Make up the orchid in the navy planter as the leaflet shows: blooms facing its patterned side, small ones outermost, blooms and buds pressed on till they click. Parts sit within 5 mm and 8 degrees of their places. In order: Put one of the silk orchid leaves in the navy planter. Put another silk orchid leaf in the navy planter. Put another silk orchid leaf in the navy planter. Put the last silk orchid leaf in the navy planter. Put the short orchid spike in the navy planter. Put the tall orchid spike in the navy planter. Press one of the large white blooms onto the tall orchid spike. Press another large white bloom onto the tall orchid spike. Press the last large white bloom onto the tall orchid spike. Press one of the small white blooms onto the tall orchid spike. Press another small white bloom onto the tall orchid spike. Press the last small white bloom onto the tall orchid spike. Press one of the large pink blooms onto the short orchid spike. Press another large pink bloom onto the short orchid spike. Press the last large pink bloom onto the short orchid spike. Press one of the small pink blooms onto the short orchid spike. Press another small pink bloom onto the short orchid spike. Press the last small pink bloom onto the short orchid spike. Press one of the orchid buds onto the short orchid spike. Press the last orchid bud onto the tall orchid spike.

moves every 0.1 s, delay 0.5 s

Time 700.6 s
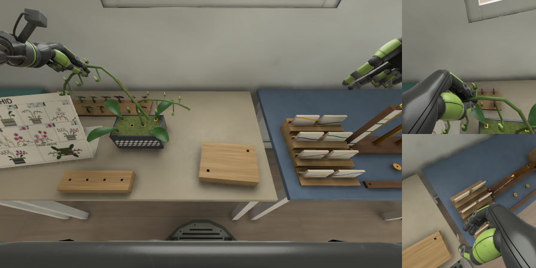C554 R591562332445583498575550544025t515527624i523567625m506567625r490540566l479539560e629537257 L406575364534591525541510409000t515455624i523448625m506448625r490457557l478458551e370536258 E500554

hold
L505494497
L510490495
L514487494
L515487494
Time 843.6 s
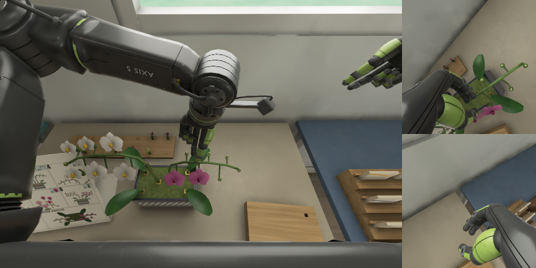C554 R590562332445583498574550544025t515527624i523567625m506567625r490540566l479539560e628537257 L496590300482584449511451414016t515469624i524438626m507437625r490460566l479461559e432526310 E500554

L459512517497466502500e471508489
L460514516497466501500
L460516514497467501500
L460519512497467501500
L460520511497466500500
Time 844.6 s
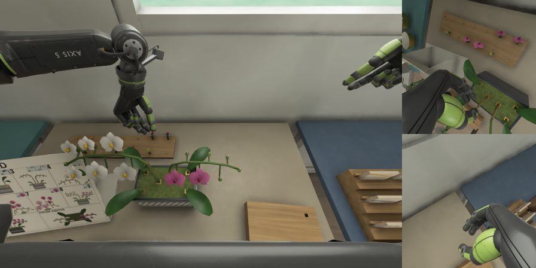C554 R591562332445583498574550544025t515527624i523567625m506567625r490540566l479539560e629537256 L459596323542579455584447486016t515469624i524438626m507437625r490460566l479461559e399533298 E500554

L467528504498466498500
L468529504498466498500
L469530503499466498500
L471531503499466498500
L474533501500466497500
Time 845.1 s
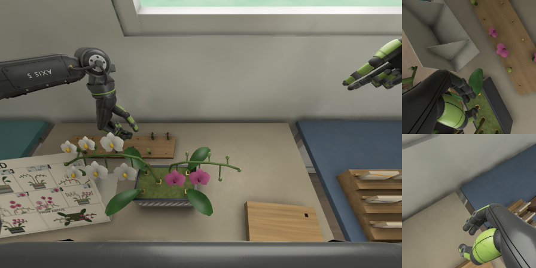C554 R591562332445583498574550544025t515527624i523567625m506567625r490540566l479539560e629537256 L440609330563576485574446540016t515469624i524438626m507437625r490460566l479461559e386541288 E500554

L476536501500468497500
L478541501500474498500
L483544501500481498500
L492536502500489499500e504511505
L500523503
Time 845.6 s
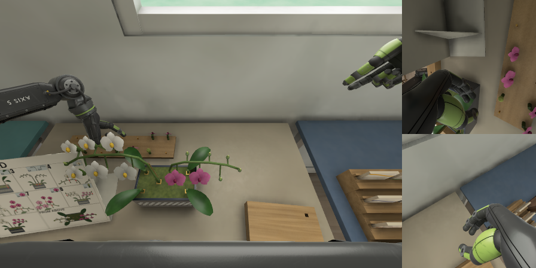C554 R591562332445583498575550544025t515527624i523567625m506567625r490540566l479539560e629537257 L424626334564573524532446578016t515469624i524438626m507437625r490460566l479461559e377549277 E500554

L503510502
L502503499
hold
hold
hold
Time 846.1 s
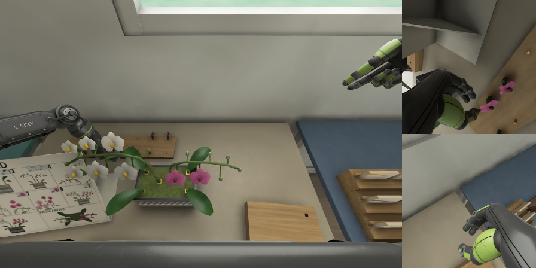C554 R591562332445583498575550544025t515527624i523567625m506567625r490540566l479539560e630537257 L415646336553571546500446584016t515469624i524438626m507437625r490460566l479461559e375557273 E500554

hold
L501499500
hold
hold
hold
L503502503
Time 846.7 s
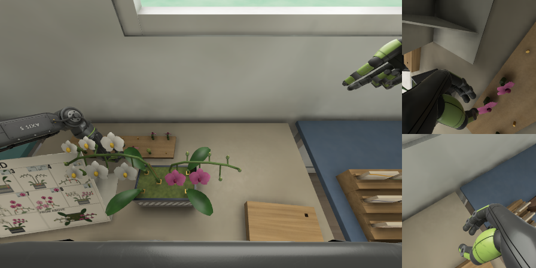C554 R591562332445583498575550544025t515527624i523567625m506567625r490540566l479539560e629537257 L416648336553571546501445584016t515469624i524438626m507437625r490460566l479461559e376558274 E500554

L505506507
L508509509499500500500
L508510508
L508510506
L506508504
L504504502
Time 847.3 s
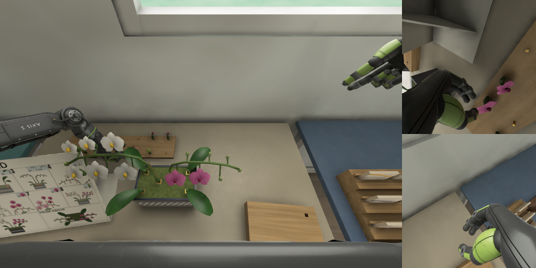C554 R591562332445583498575550544025t515527624i523567625m506567625r490540566l479539560e629537257 L416649337553571546501445584016t515469624i524438626m507437625r490460566l479461559e377558275 E500554

L501500500500499500500
hold
Lt500496500i500506500m500504500
hold
Lt500496500i500506499m500505500
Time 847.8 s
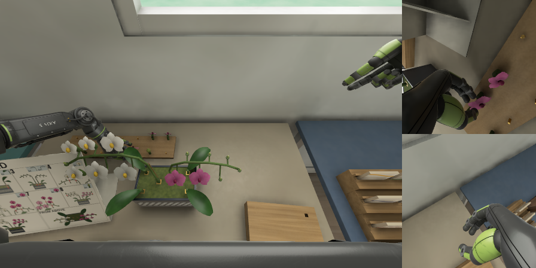C554 R591562332445583498575550544025t515527624i523567625m506567625r490540566l479539560e629537256 L420654341553572545501446584016t515469624i524438626m507437625r490460566l479461559e381562281 E500554

Lt500496500i500506499m500505500
Lt500496500i500505500m500505500
Lt500496500i500504500m500505500
Lt500496500i499499500m499500500
L500499500t500498500
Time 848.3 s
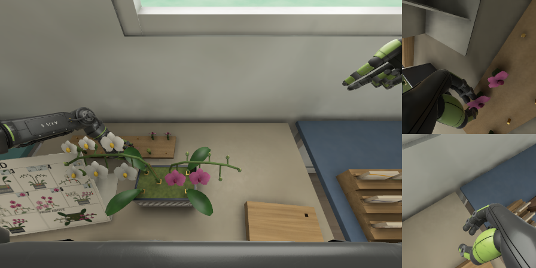C554 R591562332445583498575550544025t515527624i523567625m506567625r490540566l479539560e629537256 L420654341553572545500446584010t515466624i524442626m507440625r490460566l479461559e381562281 E500554

Lt501497499i499504499m499503499r500500499
Lr500500497l500499498
Lm500505498
Lt500497499r500500497l501500497
L500498500r500499497l501499498
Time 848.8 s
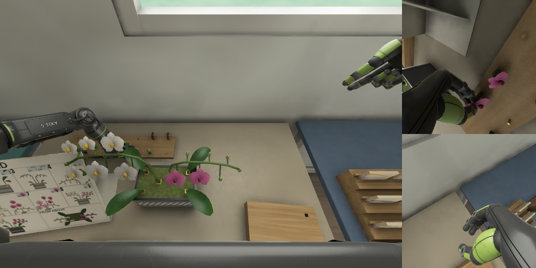C554 R591562332445583498575550544025t515527624i523567625m506567625r490540566l479539560e629537257 L420654341553572545500447585001t515462624i524446626m507445626r490460566l479461559e381562281 E500554

L500493500m500502499
L500488499l500499499
L500486499
L499487499
L500492499
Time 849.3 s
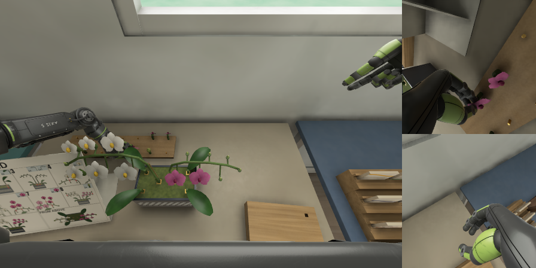C554 R591562332445583498575550544025t515527624i523567625m506567625r490540566l479539560e629537257 L420655341553572545500447585000t515462624i524447626m506446625r490460563l479461557e381562281 E500554

L500497499
hold
hold
L497491499
L494480498
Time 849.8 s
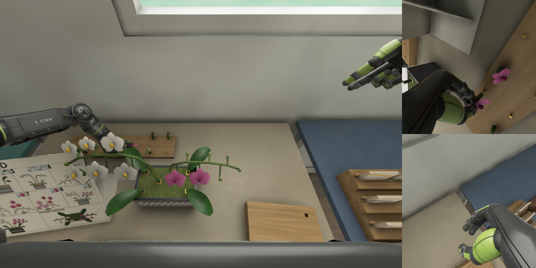C554 R591562332445583498575550544025t515527624i523567625m506567625r490540566l479539560e629537257 L420649342553572546500446584000t515462624i524448626m506446625r490459561l479460555e380560280 E500554

L491464499
L490453499500501500500
L491446500500506500500e493479491
L495446500500513500500e498481497
L499449502500523499500e505483508
